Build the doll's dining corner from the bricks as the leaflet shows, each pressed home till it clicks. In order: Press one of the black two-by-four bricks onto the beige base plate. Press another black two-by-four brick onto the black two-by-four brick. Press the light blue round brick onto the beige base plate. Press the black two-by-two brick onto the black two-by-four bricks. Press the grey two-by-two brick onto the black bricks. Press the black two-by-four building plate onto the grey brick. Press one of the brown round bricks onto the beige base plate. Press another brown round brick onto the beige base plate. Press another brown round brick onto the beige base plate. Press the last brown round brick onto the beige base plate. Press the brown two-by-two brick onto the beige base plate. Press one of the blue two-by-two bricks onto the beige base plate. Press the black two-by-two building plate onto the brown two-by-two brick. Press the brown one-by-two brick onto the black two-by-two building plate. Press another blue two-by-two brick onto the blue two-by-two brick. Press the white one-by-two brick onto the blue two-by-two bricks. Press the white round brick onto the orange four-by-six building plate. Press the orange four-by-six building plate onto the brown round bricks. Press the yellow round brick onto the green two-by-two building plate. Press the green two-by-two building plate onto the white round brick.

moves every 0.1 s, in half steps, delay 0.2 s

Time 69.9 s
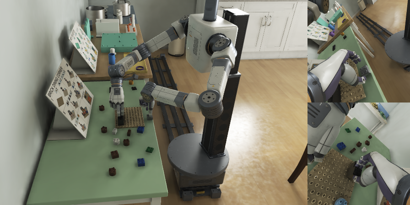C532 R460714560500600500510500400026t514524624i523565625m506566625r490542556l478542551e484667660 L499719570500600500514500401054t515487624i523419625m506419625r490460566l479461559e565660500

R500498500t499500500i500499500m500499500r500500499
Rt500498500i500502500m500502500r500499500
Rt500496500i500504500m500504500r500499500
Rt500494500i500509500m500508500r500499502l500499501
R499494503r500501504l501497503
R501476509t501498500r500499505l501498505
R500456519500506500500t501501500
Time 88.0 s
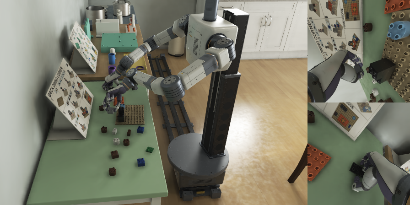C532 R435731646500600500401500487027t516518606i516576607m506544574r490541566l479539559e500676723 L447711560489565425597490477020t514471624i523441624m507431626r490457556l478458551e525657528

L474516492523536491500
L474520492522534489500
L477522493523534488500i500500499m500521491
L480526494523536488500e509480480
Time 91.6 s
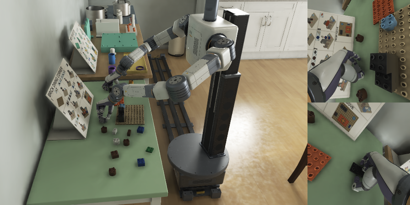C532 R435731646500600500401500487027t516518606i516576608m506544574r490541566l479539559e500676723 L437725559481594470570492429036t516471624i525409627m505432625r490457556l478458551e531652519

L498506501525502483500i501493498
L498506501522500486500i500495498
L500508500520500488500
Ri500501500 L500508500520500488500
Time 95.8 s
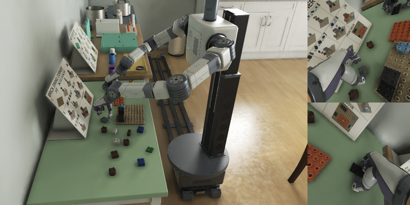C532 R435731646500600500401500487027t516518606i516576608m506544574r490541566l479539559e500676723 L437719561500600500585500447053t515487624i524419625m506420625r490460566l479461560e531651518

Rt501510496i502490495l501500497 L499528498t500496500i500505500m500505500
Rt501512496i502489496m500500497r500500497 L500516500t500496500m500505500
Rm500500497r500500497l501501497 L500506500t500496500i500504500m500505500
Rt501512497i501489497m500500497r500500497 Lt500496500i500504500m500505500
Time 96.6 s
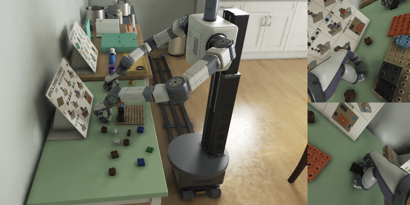C532 R435731646500600500401500487015t516526606i517568607m506544568r490540560l479540555e500676723 L437726560500600500584500446032t515477625i524430625m506432625r490460566l479461560e530655520

Lt500498499i499500500m500501499
Rm500501498l500501498 Lt500489497i499503499m500505498r500500499l500500499
Lt501479494i499507497m500510496r500500497l501500497
Rt501513495m500501498r499501499l500501499 Lt502474493i499511497m500513496
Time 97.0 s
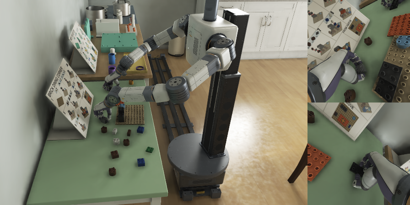C532 R435731646500600500401500487015t517526607i517568607m506544565r490541557l479541552e500676723 L437726560500600500584500446030t515478625i524433626m506433625r490460566l479461560e530655520

Lm500513495r500500497
Lt502476493r500500497l501500497
Lt502477493
Li498511497r500500497
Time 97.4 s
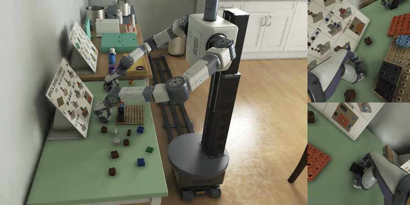C532 R435731646500600500401500487016t517526607i517568607m506545563r490542556l478542551e500676723 L437726560500600500584500446026t515474624i524433625m507433625r490460563l479461557e530655520

L500488500m499513495r500499497l500500498
L500468500500498500500e502476487
L507448500500488500500
L519442500500474500500r500499498l500499498
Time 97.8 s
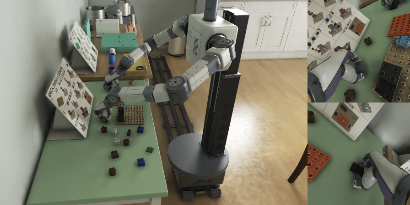C532 R435731646500600500401500487016t517526607i517568607m506545562r490542556l478542551e500676723 L437724560500600500584500446026t515474624i523433625m507433625r490459559l479461554e531655520

L532444499500462500500
L543452497500458500500
L551462499500458500500r499499499l500499499
L557470498500458500500
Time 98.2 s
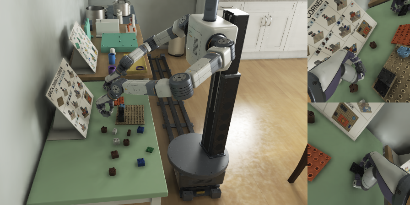C532 R435731646500600500401500487016t517526607i517568607m506545562r490542556l478542551e500676723 L441714559500600500592500462026t515474624i523433625m506433625r490458557l479460552e533647514

L560478499500456500500
L562486498500456500500
L556504499502464499500
L538524498502478499500
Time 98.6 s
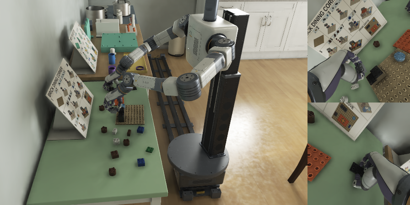C532 R435731646500600500401500487016t517526607i517568607m506545562r490542556l478542551e500676723 L452708559499600499599501489026t515474624i523433625m506433625r490458556l478459551e541643507

L521532499500490500500
L507522500
hold
hold
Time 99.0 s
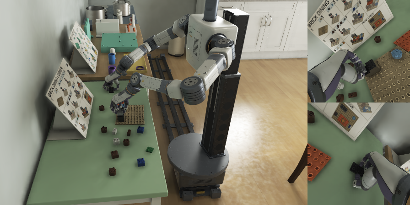C532 R435731646500600500401500487016t517526607i517568607m506545562r490542556l478542551e500676723 L459712559499600500600501503026t515474624i523433625m506433625r490458556l478459551e545646505

hold
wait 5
L502502503500504500500
L504504507500506500500e498496501
L504504507e499492498
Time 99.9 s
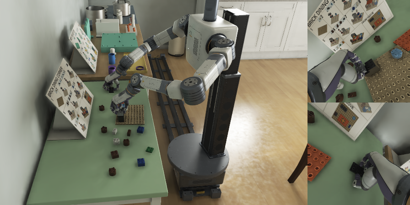C532 R435731646500600500401500487016t517526607i517568607m506545562r490542556l478542551e500676723 L459712559499600499600501503026t515474624i523433625m506433625r490458556l478459551e545647505

Le497492499
hold
hold
hold
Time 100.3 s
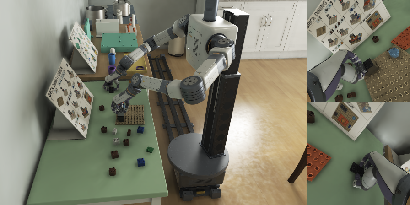C532 R435731646500600500401500487016t517526607i517568607m506545562r490542556l478542551e500676723 L460713560499600499600501500026t515474624i523433625m506433625r490458556l478459551e545646505

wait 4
L499500503
L499500505497500499500
hold
L499502503
L500506500
L500508500
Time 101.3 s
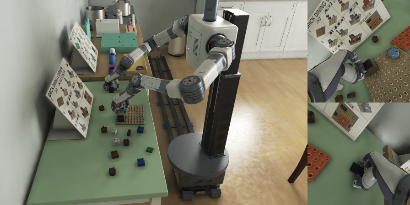C532 R435731646500600500401500487016t517526607i517568607m506545562r490542556l478542551e500676723 L460712560499600499600501500026t515474624i523433625m506433625r490458556l478459551e544646505

L500508500
L500508500
L500512500
L500516500
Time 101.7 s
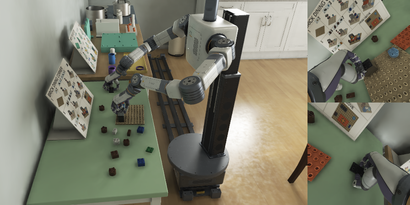C532 R435731646500600500401500487016t517526607i517568607m506545562r490542556l478542551e500676723 L460713561499600498600501500026t515474624i523433625m506433625r490458556l478459551e544646505

L500522500
L500528500
L500526500
L502522499i500509498l500499500
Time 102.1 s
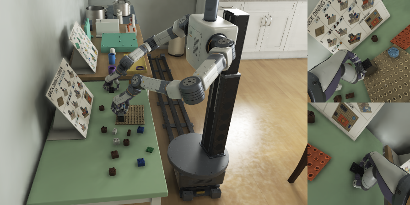C532 R435731646500600500401500487016t517526607i517568607m506545562r490542556l478542551e500676723 L460715561499600498600501500026t515474624i523433625m506434625r490458556l478459551e544647506

L502514499
L502506499
L500504500
L500500500
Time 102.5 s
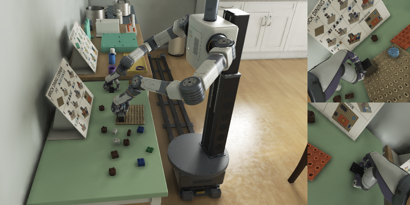C532 R435731646500600500401500487016t517526607i517568607m506545562r490542556l478542551e500676723 L460715561499600498600501500026t515475624i524433625m506434624r490458556l478458551e544648506

Rt500512495r500501500
hold
hold
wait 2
L500502500
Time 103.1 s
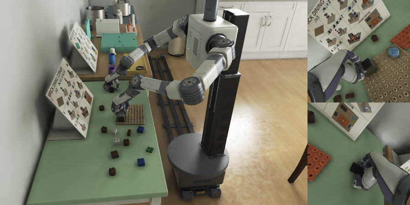C532 R435731646500600500401500487016t517526607i517568607m506545562r490543556l478542551e500676723 L460715561499600498600501500026t516475624i524433625m506434625r490458556l478458551e544647505

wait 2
Lt500488497i499505499m499506498
Lt500501500i500501500m500501500
Lt500502500i500498500m500498500
Lt500504500i500496500m500496500
Lt500509500i500489500m500488500r500501502l500501501
L500500500t500512500i500487500m500486500r501503503l501502505
Lt499508500i500491500m500490500r500502506l500501503
Lr500501504l501502504
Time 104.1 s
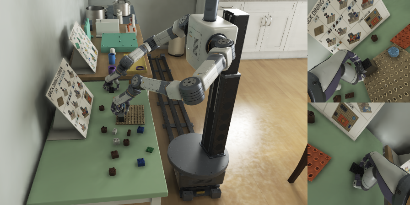C532 R435731646500600500401500487016t516525607i517568607m506545562r490543556l478542551e500676723 L460715561499600498600501500033t516478624i524430625m506431625r490458556l478458551e544647505

Lr500500503l501502503
Lr500500502
R501492497 Lr500500502l500500502
R502470492e491486501 Li499500500r500500502
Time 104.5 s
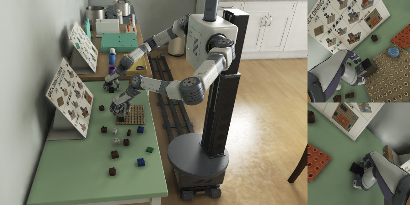C532 R435731646500600500401500487016t516525607i517568607m506545562r490543556l478542551e500676723 L460715561499600498600501500054t515488624i524419625m506419625r490460562l478461556e544647505

R507450470e482488485 Lt500499500r500500502l500500501
R517444436498502501500e473498460 Lr500500502l501500501
R529454405497502499500 L501492495
R533464389497502499500 L504476484500502500500
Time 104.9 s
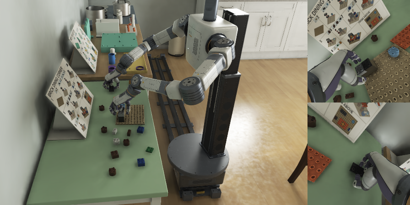C532 R435726644500600500401500488016t516525607i517568607m506545562r490543556l478542551e498675722 L460715561499600498600501500054t515488624i524419625m506419625r490460564l478461558e544647505

R535474385499502498500 L508470467500510500500
R537480384499502498500 L512480451502524499500
R535480385498502501500e478512399 L513492441502536499500
R535480385498502501500e481506397 L514500435502542499500
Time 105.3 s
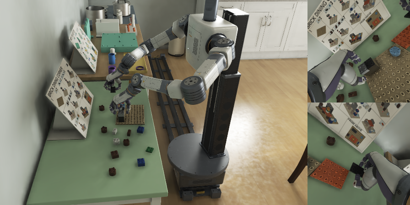C532 R441719624500600498401500489016t516525607i517568607m506545562r490543556l478542551e493678707 L461712558499600498600500498053t515487624i523419625m506419625r490460566l479461559e546645503

R535478385498502501500e487502393 L515504437500542500500
R535480385497504499500e493502389 L515506437500542500500
R534478383e500496388 L515508437500542500500
R534480383497502499500e504492387 L514506435502542499500
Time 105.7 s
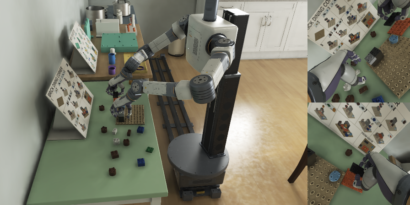C532 R448715602500600497400500490016t516525607i517568607m506545562r490543556l478542551e489680688 L463711546500600499596500473053t515487624i523419625m506419625r490460566l479461559e555640498

R535480385497502499500e510486389 L514506435502542499500
R536486387e515484390 L515508437502542499500
R531494401498502501500e514480407 L515508437500542500500
R522512428e506478438 L515508440500542500500
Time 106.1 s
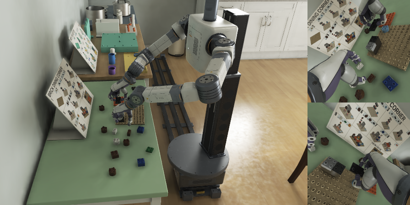C532 R455711580501600496400500492016t516525607i517568607m506545562r490543556l478542551e490679666 L466712534500600499586500448053t515487624i523419625m506419625r490460566l479461559e560639496

R511520460e499482468 L515510440500542500500
L513514441500544500500
R501504497 L513522448500536500500
L510530459
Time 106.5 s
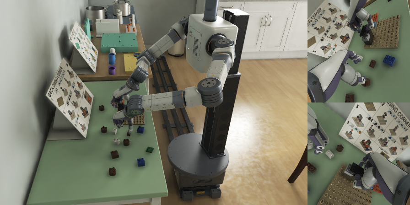C532 R460712565500600496400500493016t516525607i517568607m506545562r490543556l478542551e492675652 L469714522500600500569500427053t515487624i523419625m506419625r490460566l479461559e561643496

L508530474
L503518489
hold
hold
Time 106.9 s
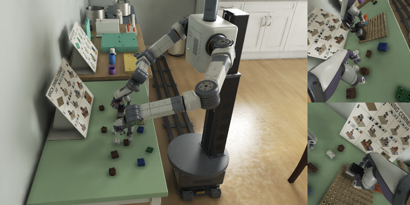C532 R460713565500600495400500493016t516525607i517568607m506545562r490543556l478542551e491675652 L471719514500600500556500417053t515487624i523419625m506419625r490460566l479461559e559647497

hold
hold
hold
hold
hold
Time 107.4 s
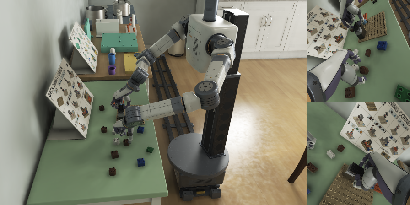C532 R460713565500600495400500493016t516525607i517568607m506545562r490543556l478542551e491675652 L471719513500600500556500417053t515487624i523419625m506419625r490460566l479461559e559647497

L499498498
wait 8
R501500497500502500500 L503514501500502500500t500495500i500505500m500505500
R502502496500506500500e496488493 L504528500
Re492484495 L503534501t500495500i500505500m500505500
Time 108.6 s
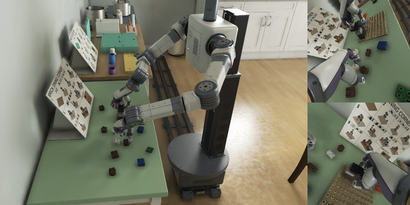C532 R460713565500600495400500493016t516525607i517568607m506545562r490543556l478542551e491675652 L471719513500600500556500417053t515487624i523419625m506419625r490460566l479461559e559647497

R499504498 L502528499t500496500i500505500m500505500
R498506501e491488501 L501516502t500496500i500505500m500505500
R498506501e489486502 Lt500496500i500505500m500505500
R500506500e489484502 Lt500496500i500505500m500505500
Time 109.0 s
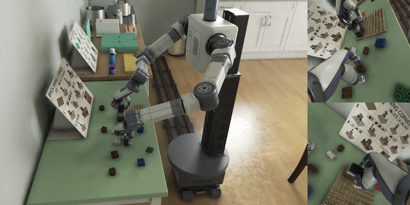C532 R460713564500600495400500496016t516525607i517568607m506545562r490543556l478542551e491673651 L471724513500600500556500417042t515482625i523425625m506425625r490460566l479461559e558650498

R500508500e492488502 L500500500t500496500i500505500m500505500
R500510500e494490501 Lt500495500i500505500m500505500
R500516500e494492501 Lt500495500i500505500m500505500
R500524500e496494500 Lt500499500i500505500m500499500
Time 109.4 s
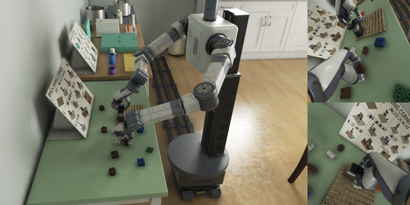C532 R460714564500600495400500496016t516525607i517568607m506545562r490543556l478542551e489670651 L472725513500600500556500417031t515477625i523432625m506431625r490460566l479461559e558650498

R500528500e496496500 Lt500495499i500502499m500502499
R500526500501500497500 Lt501485496i499505498m500506497r500499498l500499499
Lt502480495i499507498m500509497r500500497l500500497
R500510500 Lt502482495i499508498l501500497
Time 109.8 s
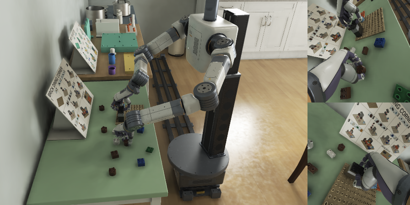C532 R460716564499600495400499496015t516526605i518567606m506545562r490543556l478542551e487668651 L472725513500600500556500417028t515476625i524435626m506433625r490460566l479461559e558650499

R500504500 Lr500500497l501500497
R500500500 Lr500500497
R500498500t502512497i502488495 Ll500500498
Lr500500497l500500498
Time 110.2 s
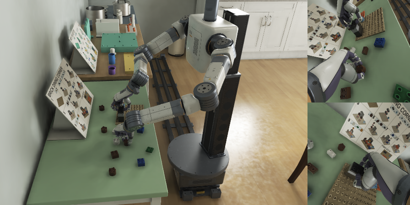C532 R460716564500600495400500496014t516527605i517567606m506545562r490543556l478542551e487668652 L472725513500600500556500417025t516473624i524435625m507433625r490460562l479461556e558650498

R500500500
Lr500499497l500499498
hold
hold
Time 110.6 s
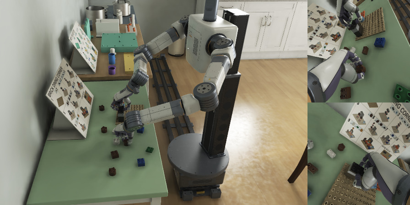C532 R460715564500600495400500496015t516526606i517567606m506545562r490543556l478542551e487667652 L472725513500600500556500417025t516473624i524435625m507433625r490460559l479461554e558650498

Rt501506498i501494498 Lm499509497r499499499l500499499
R500500500t499500500i500499500
Rt500498500i500502500
Rt499495500i499503500 Li499509497r500499499l500499499
Rt498492501i499507500m500499503r500499502l500499501
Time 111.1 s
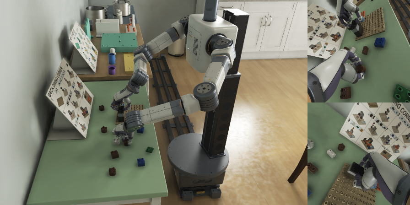C532 R460715564501600495400500496016t516526606i517568607m506545562r490543556l478542551e487667652 L472725513500600500556500417025t516473624i524435625m506433625r490459557l478459552e558650498

Rt500492500i499508500m500499506r500499504l501497503
Rt500496500i499505501m500500507l500499504
Rt501499500m500500506r500499506l500499503
Rm500500505r500499505l500501504
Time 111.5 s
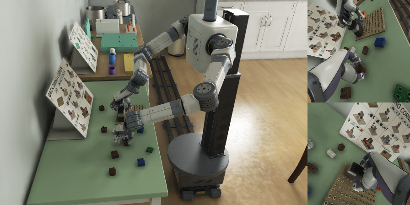C532 R460715564501600495400500496027t515518607i516576607m506544567r490542559l478540553e487667652 L472725513500600500556500417024t516474624i524435625m506434625r490458556l478458551e558650498

Ri500499500m500499504r500499505l501499504
Rr500500502l501499504
R500498500m500500502r500500502
R500494500m500500501
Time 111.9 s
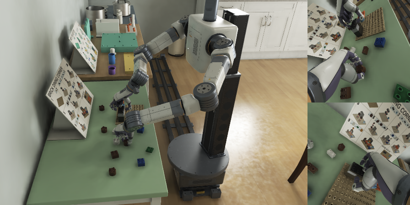C532 R460715564501600495400500496027t516518607i516576608m506544573r490540565l478539558e487667652 L472725513500600500556500417024t516474624i524435625m506434625r490458556l478458551e558650498

R500484500
R500476500
R499468498
R499472498
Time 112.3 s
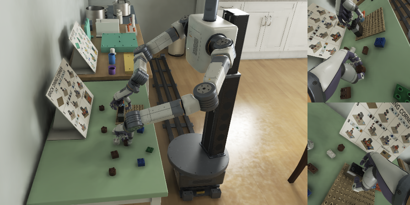C532 R460714564501600495400500496027t516518607i516576608m506544574r490541566l479539559e487667652 L472725513500600500556500417024t516474624i524435625m506434625r490458556l478458551e558650498

hold
hold
R500500500
hold
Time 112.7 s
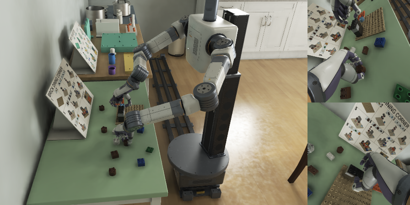C532 R460709564501600495400500496027t516518607i516576608m506544574r490541566l479539559e486665651 L472725513500600500556500417024t516474624i524435625m506434625r490458556l478458551e558650498

hold
Rt501499503i500503505m500500504
Rt502491512i501513514m499505522
Rt501481516i503523516m499528544
Rt499474512i505524510m500552544
Rt501479505i505513504m501552528
Rt500490501i505503501m502538508
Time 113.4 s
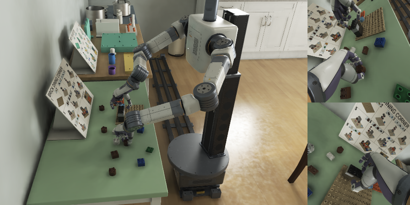C532 R460709564501600495400500496056t517504621i518595624m505556609r490541566l479539559e486665651 L472725513500600500556500417024t516474624i524435625m506434625r490458556l478458551e558650498

Rt499496499i503502499m501518500
hold
Rt498506501i501497500m500494500
Rt499515501i501490500m500488500
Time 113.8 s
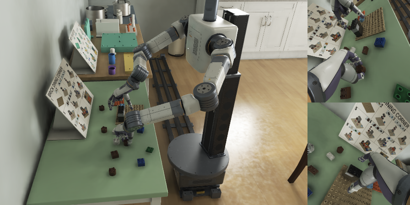C532 R460709564501600495400500496096t517489623i523602626m506604626r490541566l479539559e486665651 L472725513500600500556500417024t516474624i524435625m506434625r490458556l478458551e558650498

Rt499515501m500488500
Rt500510500m500489500 Lt500483496i498508498m500508497r500499500
Ri500500499m500495500
Ri500497500m500496500
